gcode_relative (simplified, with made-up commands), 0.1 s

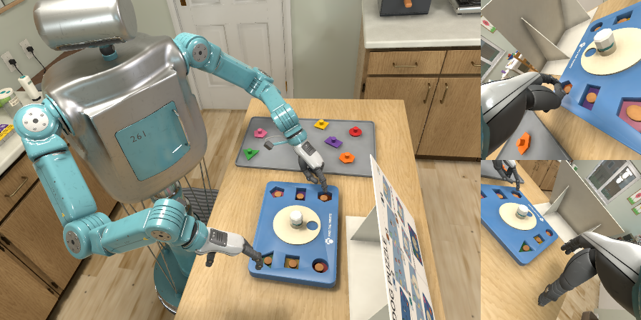R 542 -74 162, 0 0 -100, 70 71 0, 96, tips 15 -12 123, 21 106 124, 4 106 125. L 445 326 57, 0 0 -100, -100 -10 0, 0, tips 33 -78 95, 29 -110 121, 5 -41 64. Base. Camera 931 -263 883, -60 41 -68, 66 74 -14

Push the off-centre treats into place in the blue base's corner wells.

T2 G91 G1 X0.2 Y-0.4 Z-7.8
